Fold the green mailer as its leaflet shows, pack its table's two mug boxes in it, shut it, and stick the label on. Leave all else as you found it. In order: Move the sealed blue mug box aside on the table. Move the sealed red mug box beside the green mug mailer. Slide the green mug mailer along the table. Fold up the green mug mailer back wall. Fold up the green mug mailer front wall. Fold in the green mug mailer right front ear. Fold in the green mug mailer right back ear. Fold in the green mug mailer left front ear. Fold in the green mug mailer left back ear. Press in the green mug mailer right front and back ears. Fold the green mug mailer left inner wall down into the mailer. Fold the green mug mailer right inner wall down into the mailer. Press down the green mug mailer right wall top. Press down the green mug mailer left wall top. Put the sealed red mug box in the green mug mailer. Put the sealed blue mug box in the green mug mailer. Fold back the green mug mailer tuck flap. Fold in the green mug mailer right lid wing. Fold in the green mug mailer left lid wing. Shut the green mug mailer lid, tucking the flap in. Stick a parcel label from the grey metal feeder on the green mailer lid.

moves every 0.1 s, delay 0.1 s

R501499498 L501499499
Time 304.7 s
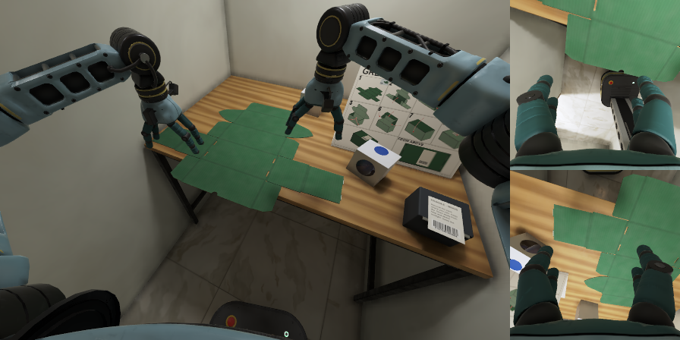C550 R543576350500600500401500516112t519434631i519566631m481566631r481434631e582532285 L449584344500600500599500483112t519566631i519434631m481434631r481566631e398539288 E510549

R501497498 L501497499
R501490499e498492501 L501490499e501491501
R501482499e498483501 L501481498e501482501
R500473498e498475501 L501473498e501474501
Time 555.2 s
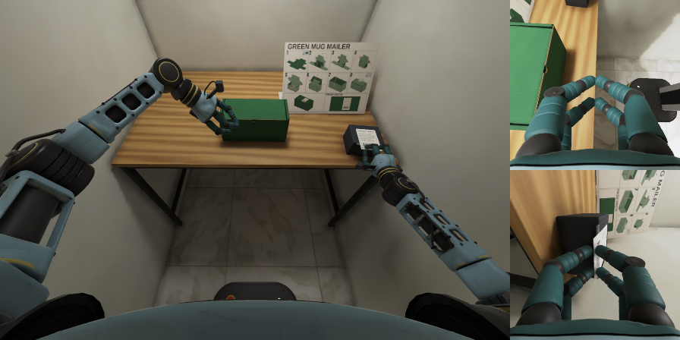C555 R614630365512526596503403526001t519491631i519507632m481508631r481492631e614594238 L485599361567574501502500400000t519506630i519493630m481493630r481506630e415564292 E500554

Rt500504500m500500499
Rt500502499i500493498m500495498r500505498
R500496500t500503498i500490496m500491496r500507496
R500493501
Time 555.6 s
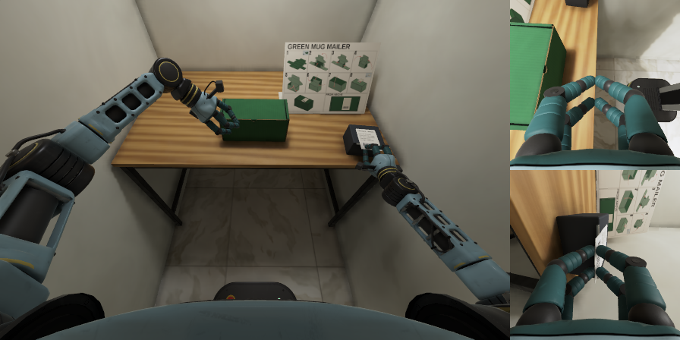C555 R614630364512526596503403526000t519493631i519509631m481508632r481494632e614594238 L485599361567574501502500400000t519506630i519493630m481493630r481506630e415564292 E500554

R500489502i500492497m500492497
R500486504m500493497
R500483505
R500479507 Lr500496499
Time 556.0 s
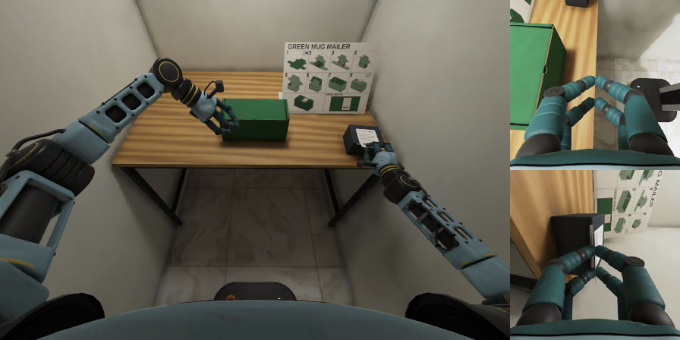C555 R614627365512526596503403526000t519493630i519506631m481507631r481493631e616592239 L485599361567574501502500400000t519506630i519493630m481493630r481506630e415564292 E500554

R501474509
R501470510t500502499
R501465510r500506498
R499459508
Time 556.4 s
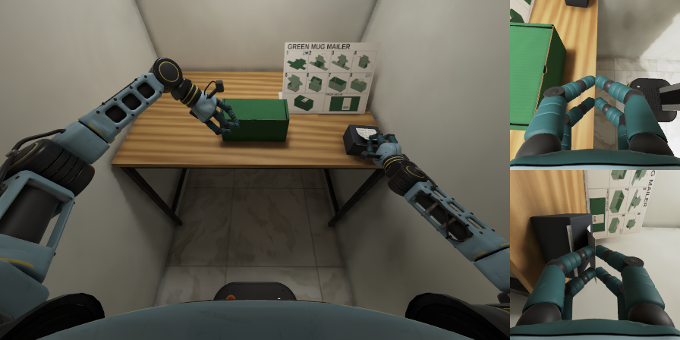C555 R614619368512526596504403526000t519493630i519506631m481506631r481494630e620586242 L485599361567574502502500400000t519506630i519493630m481493630r481506630e415564292 E500554

R494451501
R490450495e517463502
R491464494
hold
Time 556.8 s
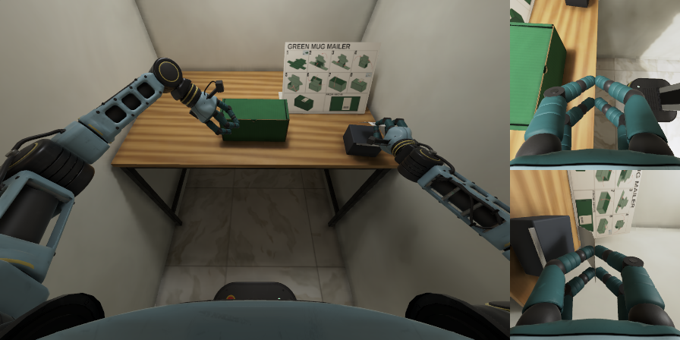C555 R613602369512526596503403526000t519493630i519505631m481506631r481494631e626572244 L485599361567574501502500400000t519506630i519493630m481493630r481506631e414564292 E500554

R498495499500499500500
hold
hold
R477497495
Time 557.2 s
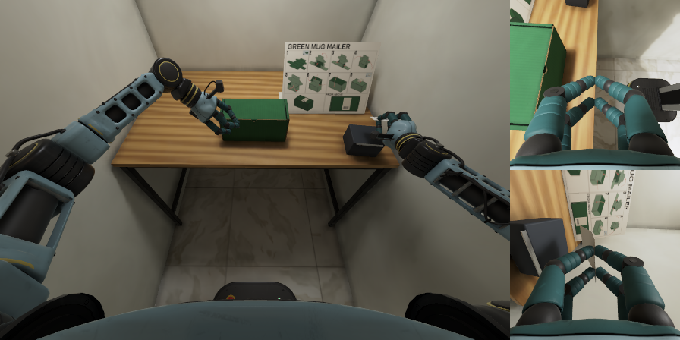C555 R612600369512526596503404526000t519493630i519505631m481506631r481494631e627571244 L485599361567574501502500400000t519506630i519493630m481493630r481506631e414564292 E500554

R455496491500499500500
R437496489500498500500
R433497488
R433497489501498500500
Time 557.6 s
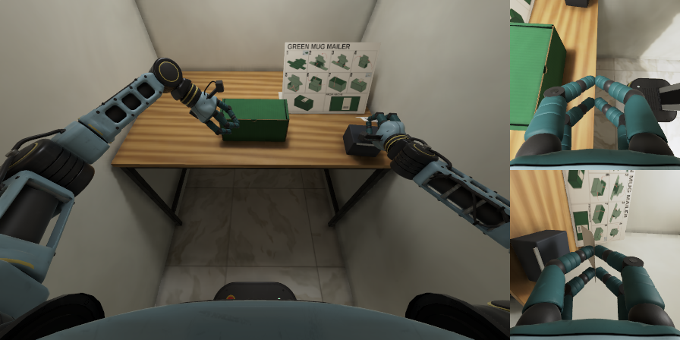C555 R597599367510527596503404526000t519493630i519505631m481506631r481494631e624577246 L485599361567574501502500400000t519506630i519493630m481493630r481506631e414564292 E500554

R433498488501497500500e480529515
R433498488e477529518
R433498488500497500500
R433498489
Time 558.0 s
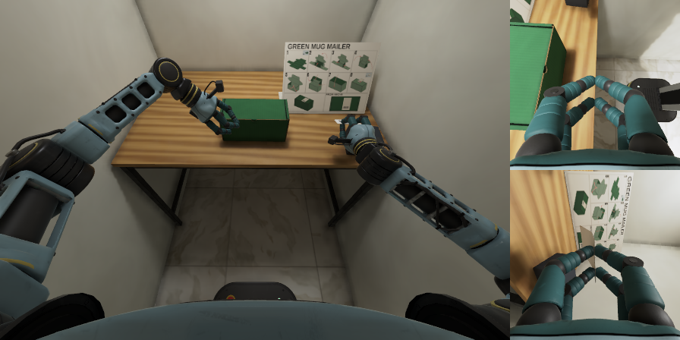C555 R574598363508526596502403526000t519493630i519505631m481506631r481494631e616587251 L485599361567574501502500400000t519506630i519493630m481493630r481506631e414564292 E500554

R433498489500497500500
R433498489
R434498489500498500500e459524521
R434498488500498500500e457521521
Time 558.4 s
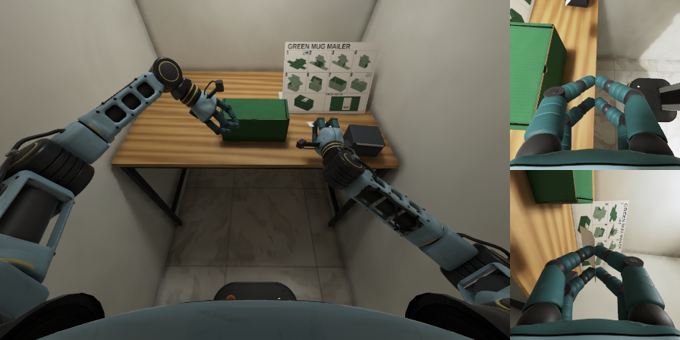C555 R554598360506526596502404526000t519493630i519505631m481506631r481494631e607596256 L485599361567574501502500400000t519506630i519493630m481493630r481506631e415564292 E500554

R434498488500497500500e455518520
R434499488e452517518
R434499488501497500500e451514517
R434498489e449510516
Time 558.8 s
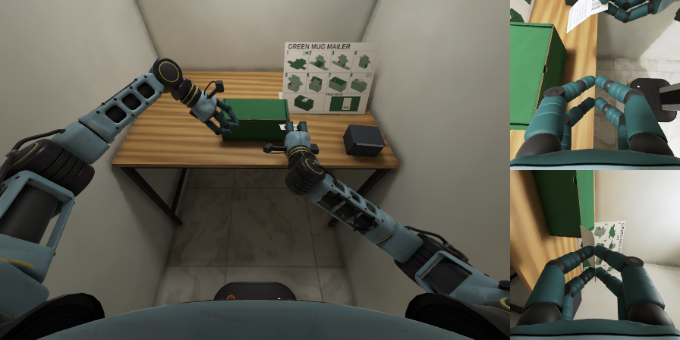C555 R528598356504526596501404526000t519493630i519505631m481506631r481494631e586604265 L485599361567574501502500400000t519506630i519493630m481493630r481506631e415564292 E500554

R438498489500497500500e451506514
R456498492
Rr500505498
hold
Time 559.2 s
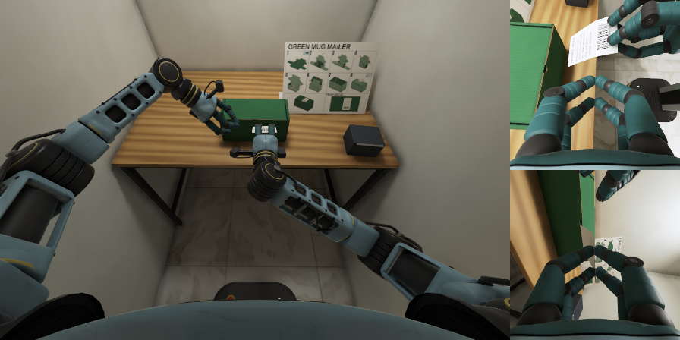C555 R509598353502526596500403526000t519493630i519505631m481506631r481494631e574606268 L486599361567574501502500400000t519506630i519493630m481493630r481506631e415564292 E500554

hold
hold
hold
hold
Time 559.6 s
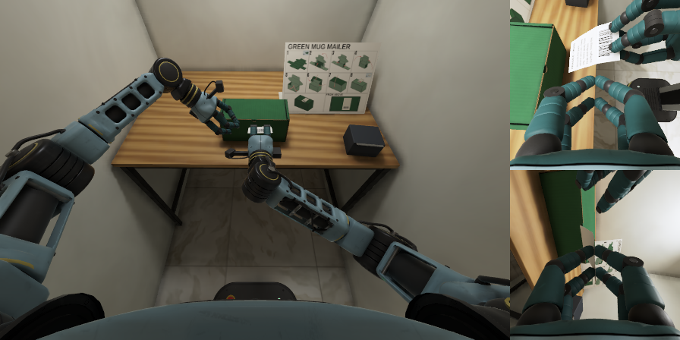C555 R508598353501526596500404526000t519493630i519505631m481506631r481494631e573606268 L485599361567574501502500400000t519506630i519493630m481493630r481506631e415564292 E500554

hold
R502500499
hold
Lt500499499
hold
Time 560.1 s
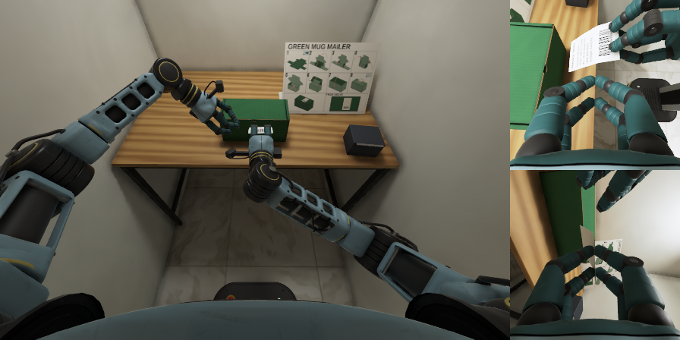C555 R508598353501526596500404526000t519493630i519505631m481506631r481494631e574606268 L485599361567574501502500400000t519507630i519493630m481493630r481506631e415564292 E500554

hold
B503500500
B510500500
B521500500
B531500500
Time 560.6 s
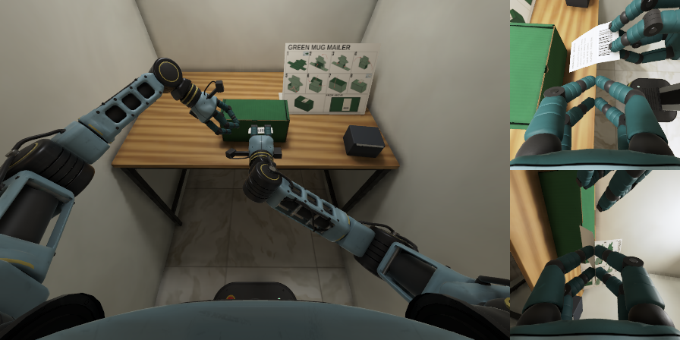C555 R508597353501526597500403526000t519493630i519505631m481506631r481494631e574606271 L485599362567574502502500400000t519507630i519494630m481493630r481506631e415565295 E500554

B540500500
B546500500
Lt500498500 B550500499
B551500499
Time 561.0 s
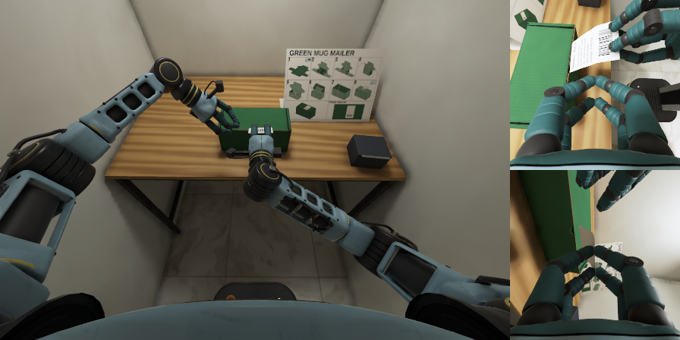C555 R508598353501526596500404526000t519493630i519505631m481506631r481494631e574606271 L485599362567574501502500400000t519507630i519494630m481493630r481506631e415564295 E500554

B550500500
Lt500498499 B545500500
B539500500
Li500504499 B530500500
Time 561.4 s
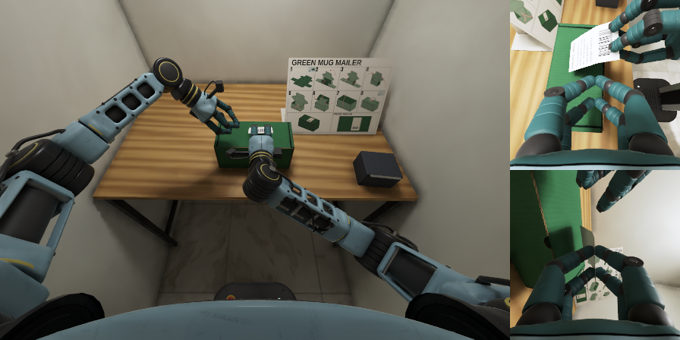C555 R508598352501527596500404527000t519493630i519505631m481506631r481494631e574606267 L486599361567574501502500400000t519507630i519494630m481493630r481506631e415564291 E500554

B520500500
B509500500
hold
hold
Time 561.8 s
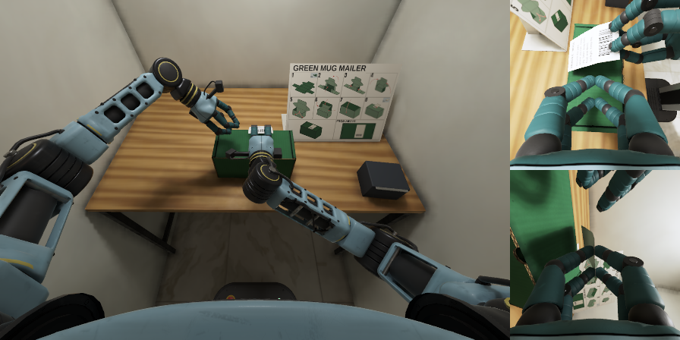C555 R508598352501527596500404527000t519493630i519505631m481506631r481494631e574606266 L485599360567574501502500400000t519507630i519494631m481493630r481506631e414564290 E500554

hold
hold
hold
hold
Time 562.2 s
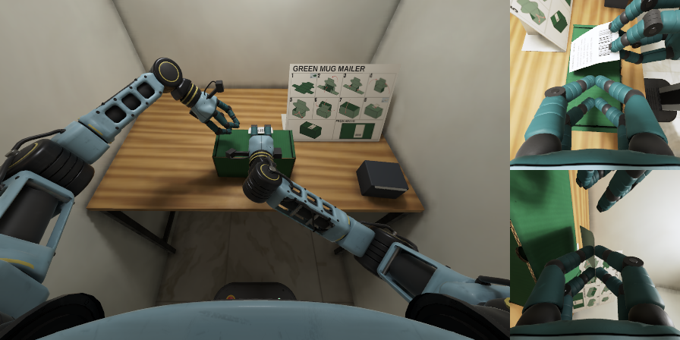C555 R508598353501526596500404526000t519493630i519505631m481506631r481494631e574606268 L485599361567574501502500400000t519507630i519494631m481493630r481506631e415564292 E500554

hold
R501506498498501500500 L502498514
R502513498496502500500 L503497527
R502518498493503501500 L504498526
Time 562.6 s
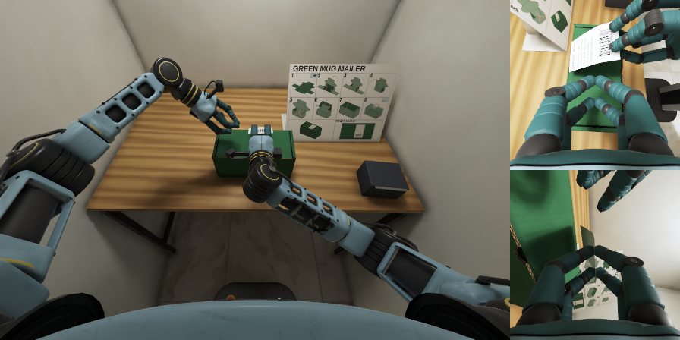C555 R508598353501527596500404527000t519493630i519505631m481506631r481494631e574606268 L485599363567574502502500400000t519507630i519494631m481493630r481506631e416564292 E500554

R503519498491502501500
R501516496490501501500 L501499503
R500513495489501500500
R500512495488501500500 Li500503498
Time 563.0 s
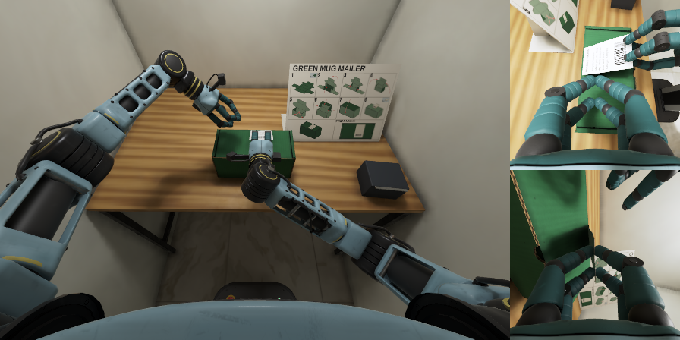C555 R509605352503537593502407537000t519493630i519505631m481506631r481494631e571607266 L486599369567574501502500400000t519507630i519494631m481493630r481506631e424562296 E500554

R500511497487500500500
R500510497487500501500
R500508497488500501500
R500508497488500501500
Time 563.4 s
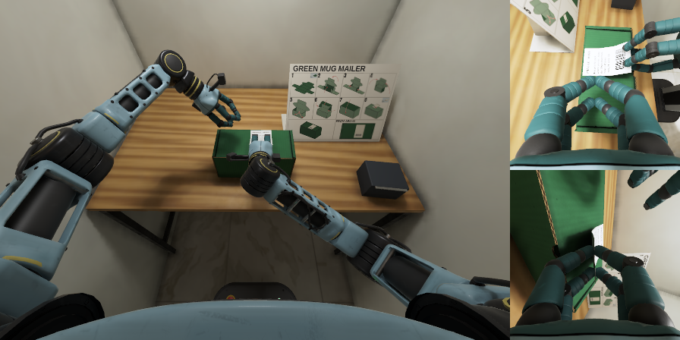C555 R509610351504551586502414551000t519493630i519505631m481506631r481494631e569607267 L486599369567574501502500400000t519507630i519494630m481493630r481506631e424562296 E500554

R501507497489500500500
R500504498492500500500
hold
hold
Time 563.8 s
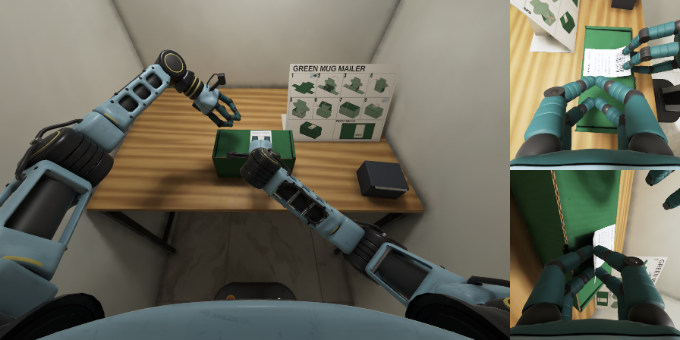C555 R509612350503560580502420560000t519492630i519505631m481506631r481494631e567607268 L486598369567574501502500400000t519507630i519494630m481493630r481506631e424562296 E500554

hold
hold
hold
R500499498 L501499498
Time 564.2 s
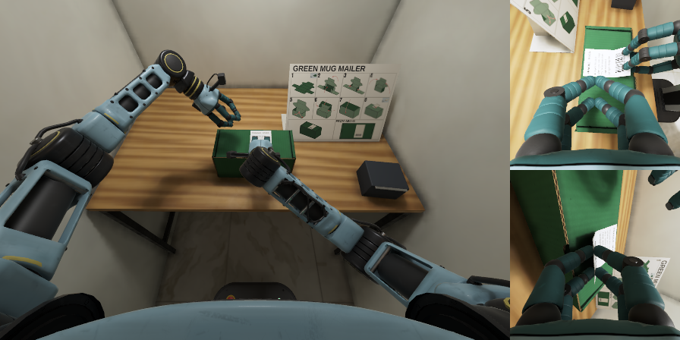C555 R509612350504561579502421561000t519492630i519505631m481506631r481494631e567607268 L486598369567574501502500400000t519507630i519494630m481493630r481506631e424562296 E500554

hold
hold
Ri500493497r500505498 L501499498
Lr500497499
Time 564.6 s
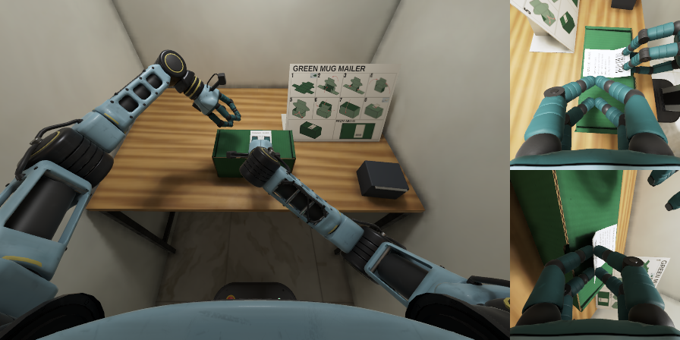C555 R509612350504561579502421561000t519492630i519505631m481506631r481494631e567607268 L486598369567574501502500400000t519507630i519494630m481493630r481506631e424562296 E500554

hold
hold
L514502499
L529505499
L540507499
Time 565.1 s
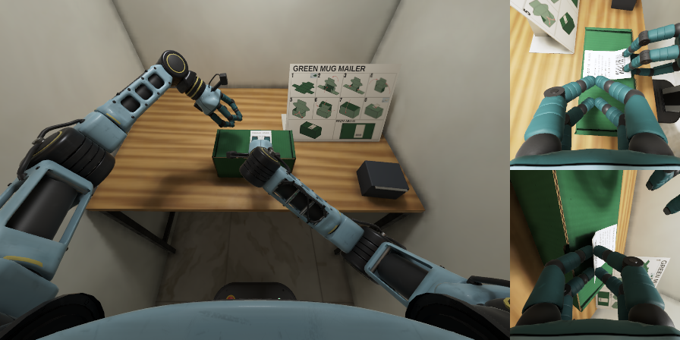C555 R509612350504561579502421561000t519492630i519505631m481506631r481493631e567607268 L489599369567574501502500400000t519507630i519493630m481493630r481506631e424562296 E500554

L542507500
L542507500
L541509499
L534517499
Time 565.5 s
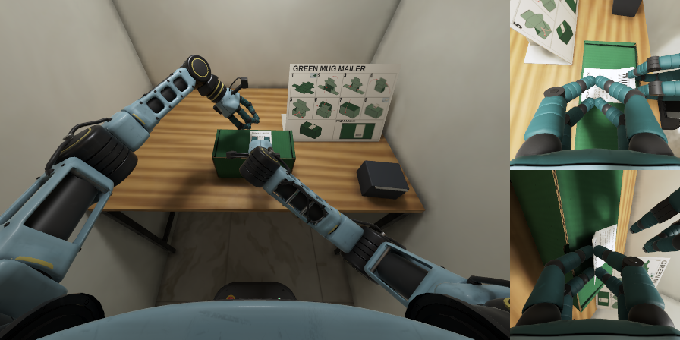C555 R509612350504561579502421561000t519492630i519505631m481506631r481493631e567607268 L505602370567574501502500400000t519507630i519493630m481493630r481506631e437563299 E500554

L525524498501501500500
L514523498
L506518498
L501513498
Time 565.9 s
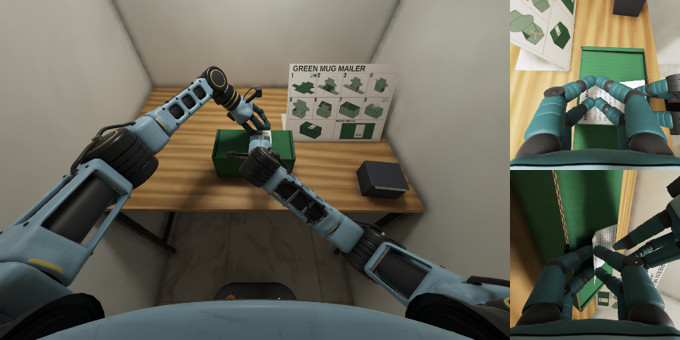C555 R508612350504561579502421561000t519492630i519505631m481506631r481493631e566607268 L511609370567574501501500400000t519507630i519493630m481493630r481506631e443564299 E500554

L499510498i500504499
L499506498
hold
hold
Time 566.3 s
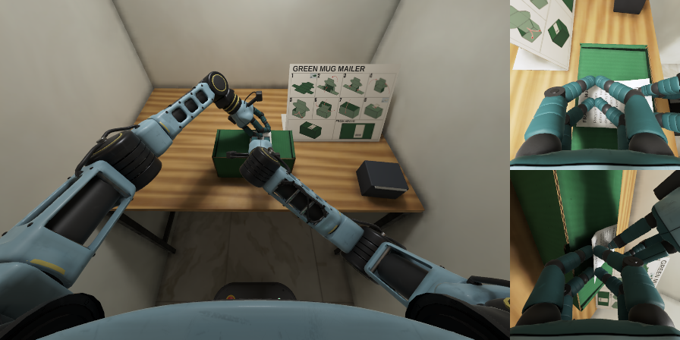C555 R508612350503561579502421561000t519492630i519505631m481506631r481493631e567607269 L511611370567574501501501400000t519507630i519494630m481493630r481506631e444566299 E500554

R500499500t500502500i500495498m500495498r500504499
R500498500t500501499i500498499m500498499r500501499
R500496501t500499500i500501500m500501500r500499500
R500495501t500497500i500503500m500504500r500497500
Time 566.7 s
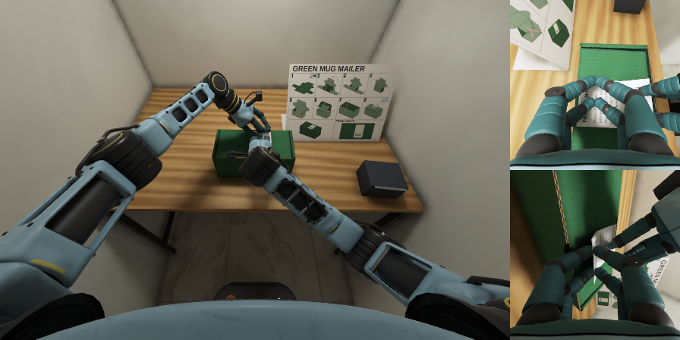C555 R508612350503561579502421561000t519491630i519506631m481506631r481492631e566607269 L511611370567574501501501400000t519507630i519494630m481493630r481506631e445566299 E500554

R500495501t500495500i500506500m500506500r500495500
R500495501t500482500i500519500m500518500r500481499
R500494502t500476499i500520500m500519500r500475498
R500494501t500476499r500476498e501497505
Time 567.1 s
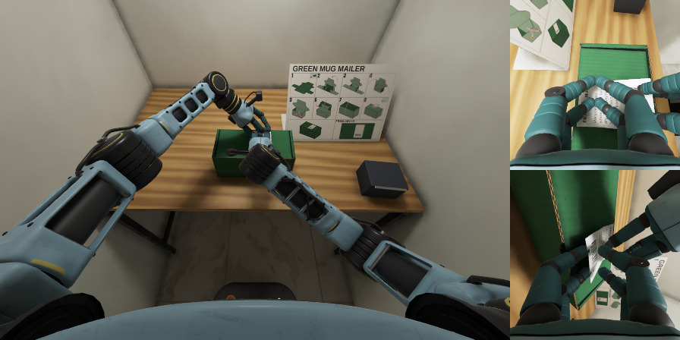C555 R509610351504561579502421561018t519481631i519515631m481516631r481483632e566606269 L511611370567574501501501400000t519507630i519494630m481493630r481506631e445566299 E500554

Rt500483498r500482497
Rt500489499i500504500
Rt500500501i500494499m500494499r500503499
Rt500506501i500490498m500490498r500511500 L500505499
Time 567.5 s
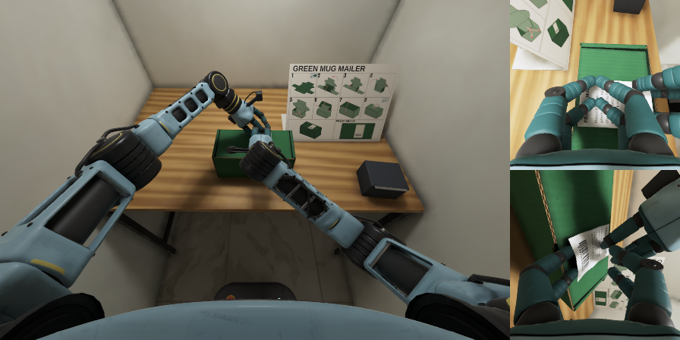C555 R509609352503560580503420560045t519465630i519527631m481527631r481466630e566606270 L512611370567574501501500400000t519507630i519494630m481494630r481507631e444566299 E500554

Rt500507501
hold
Rt500504500i500497500m500497500r500504500
Rt500501501i500510502m500509502r500495502
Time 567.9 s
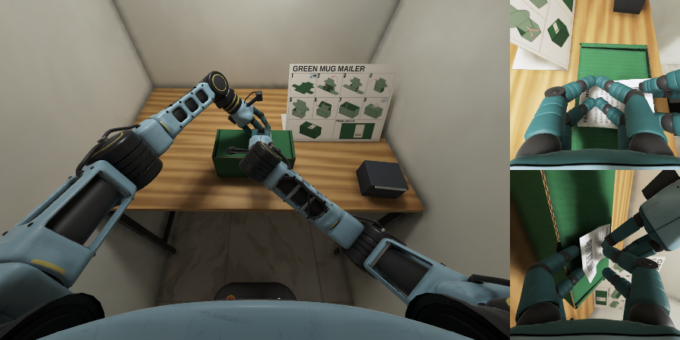C555 R509609351503561579502421561030t519471631i519518629m481518629r481477630e566606271 L511611370567574501501500400000t519507630i519494630m481494630r481507631e445566299 E500554

Rr500493502
R500500498t500499500m500509501r500492501 Li500503498
R500500497
R500500495i500502500r500496500
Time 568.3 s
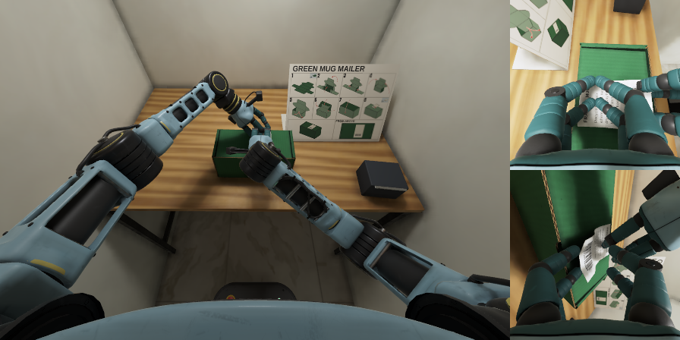C555 R509609351503561579502421561039t519472631i519527631m481527631r481472632e566606271 L512611370567574501501500400000t519507630i519494630m481494630r481507631e445566299 E500554

R500500495r500499500
R500500496r500502500
R500500497
Lm500502499
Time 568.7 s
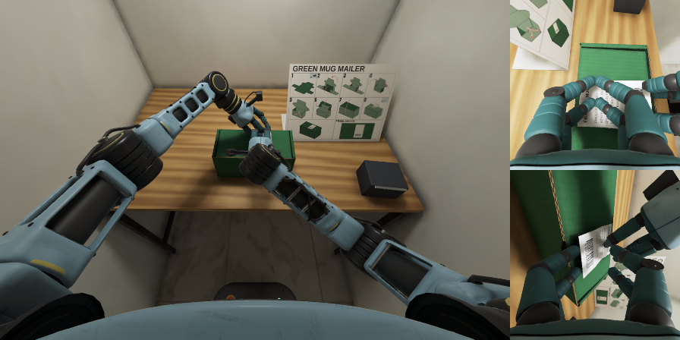C555 R508609349503561579502421561040t519472631i519528631m481528631r481470631e567606270 L512611370567574501501500400000t519507630i519493630m481494630r481507631e445566299 E500554

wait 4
R500500501
R500501501
hold
hold
hold
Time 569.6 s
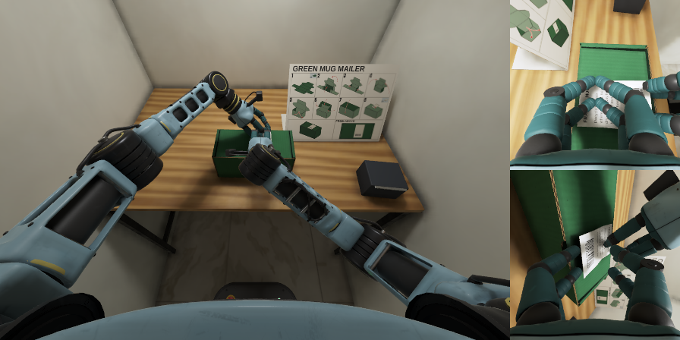C555 R508609349503561579502421561040t519472631i519528631m481528631r481471631e567606270 L512611370567574501501500400000t519507630i519493630m481494630r481507630e445566299 E500554

R501500497
R500500493
R500500488
R503499485
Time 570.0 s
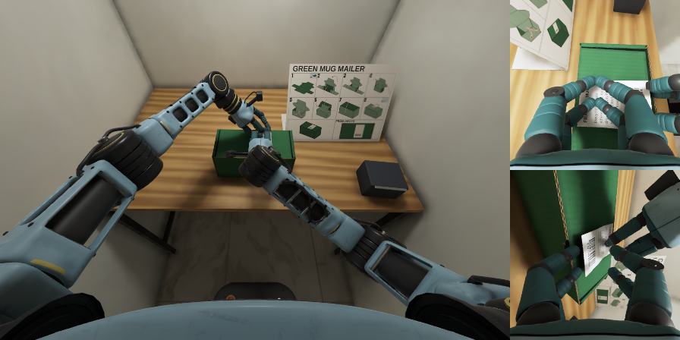C555 R508609347503561579502421561040t519472631i519528631m481528631r481471631e567607269 L512611370567574501501500400000t519507630i519493630m481494630r481507630e445566299 E500554

R520496483
R540493485 L500503498
R554489493e543499486 L499495493e485500500
R560488501e546495488 L499486485
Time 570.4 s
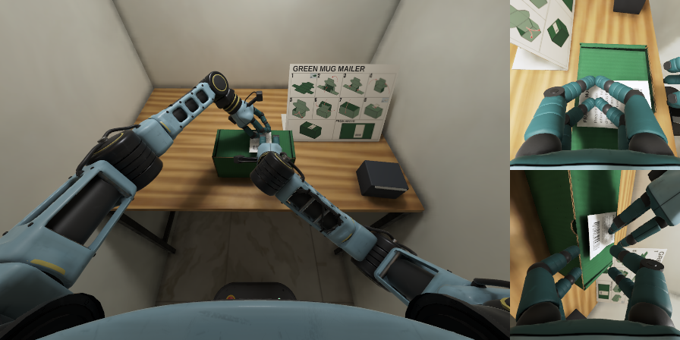C555 R519607342503561579502421561040t519472631i519528631m481528631r481471631e576608264 L511611370567574501501500400000t519507630i519493630m481493630r481506630e444566299 E500554

R561487506e546491489 L499485473500500500500
R561486507 L498490462r500497498
R562486508 L498496456i500504499
R558486508 L498500457
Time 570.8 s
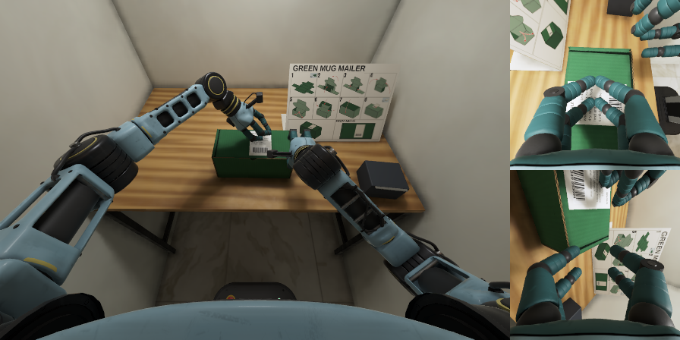C555 R541603345503561579502421561040t519472631i519528631m481528631r481471631e592605259 L511608359567574502502501400000t519507630i519493630m481493630r481506630e429568296 E500554

R541491506 L499504469
L499506484
L499509494
R501499500 L499509498
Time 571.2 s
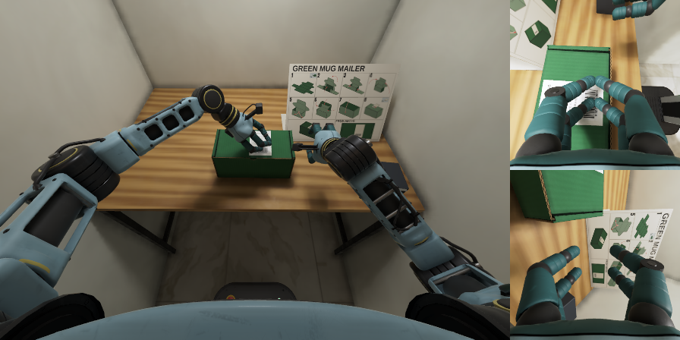C555 R551601346503561579502421561040t519472631i519528631m481528631r481471631e598602257 L511609352567574502502501400000t519507630i519494630m481493630r481506630e423570294 E500554

R500499499 L499509499
L499508499
L500506499
hold
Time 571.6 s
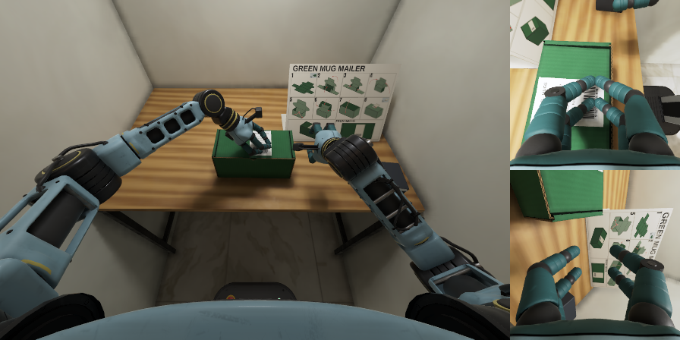C555 R551600346503561579502421561040t519472631i519528631m481528631r481471631e599602256 L511612352567574501501500400000t519507630i519494630m481493630r481506630e423572293 E500554

L500503498
hold
hold
L497483498i500503498r500497499
L491465498t500507501i500494501m500494501r500505501e491483503
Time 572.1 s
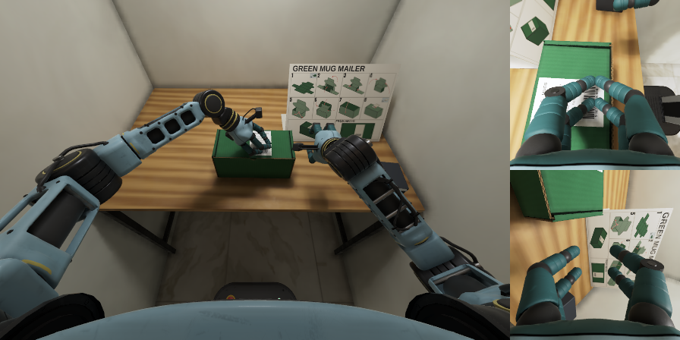C555 R551601346503561579502421561040t519472631i519528631m481528631r481471631e598602257 L511611351567574501501500400000t519507630i519494630m481493630r481506630e423571293 E500554

L475458499t500523502i500477502m500479502r500521502
L459466499t500531501i500466501m500470501r500531501
L446476499t500527500m500473500r500527500
L442481499t500515499r500517499
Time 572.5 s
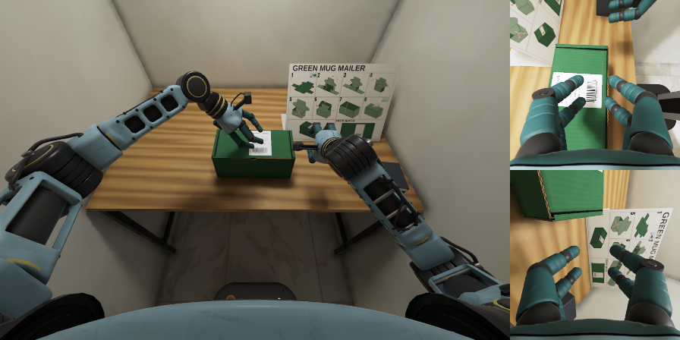C555 R551600346503561579502421561040t519472631i519528631m481528631r481471631e598602256 L499599352567574502502501400052t519535632i519467632m481469632r481531632e414566291 E500554

L440484500i500493499
L440484500t500501500m500497500
L440484500i500501500e474489484
L444485499t500499500
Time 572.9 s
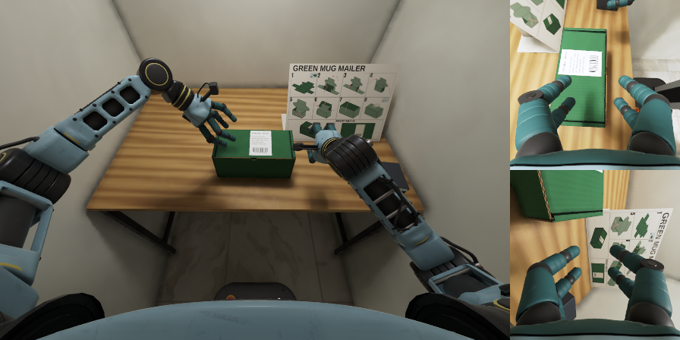C555 R551600346503561579502421561040t519472631i519528631m481528631r481471631e599602256 L479593352567574502502501400064t519540631i519460631m481461631r481538631e404564285 E500554

L460489499
Lm500501500
Lt500499500
Li500501500
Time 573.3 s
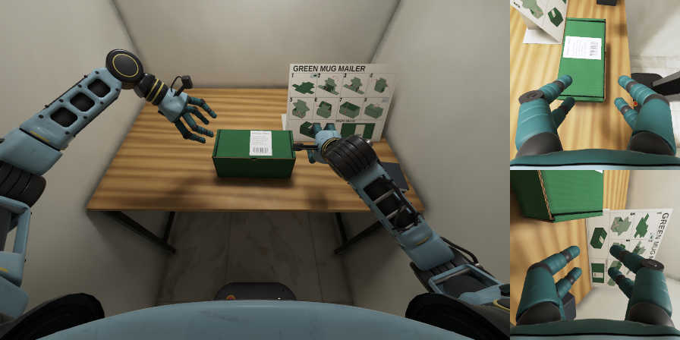C555 R551600346503561579502421561040t519472631i519528631m481528631r481471631e599602257 L469591352567574501501500400063t519539631i519461632m481461631r481538631e400562282 E500554

Lt500499500
hold
hold
hold
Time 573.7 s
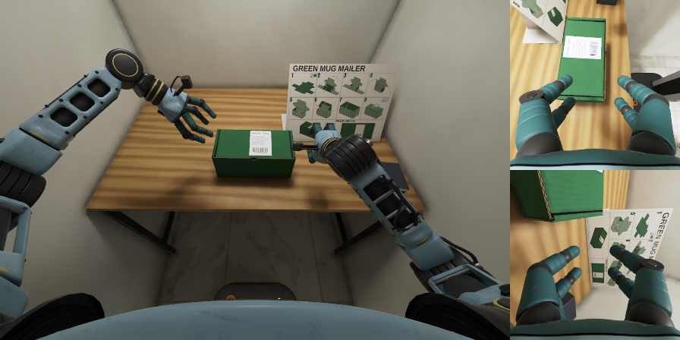C555 R551600346503561579502421561040t519472631i519528631m481528631r481471631e599602256 L468591352567574501501500400061t519539631i519461632m481462631r481538631e400562282 E500554

hold
hold
hold
hold
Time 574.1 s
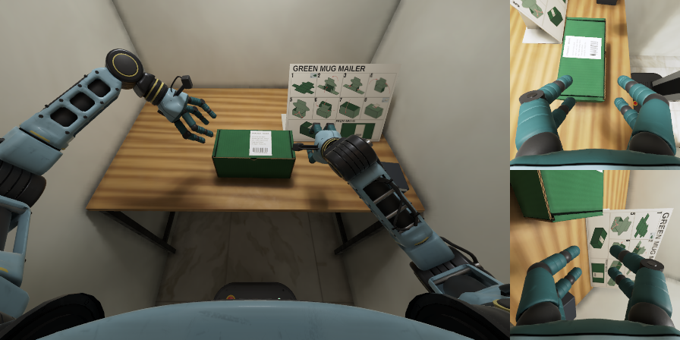C555 R551600346503561579502421561040t519472631i519528631m481528631r481471631e599602256 L468591352567574501501500400061t519539631i519461632m481462631r481538631e400562282 E500554

done
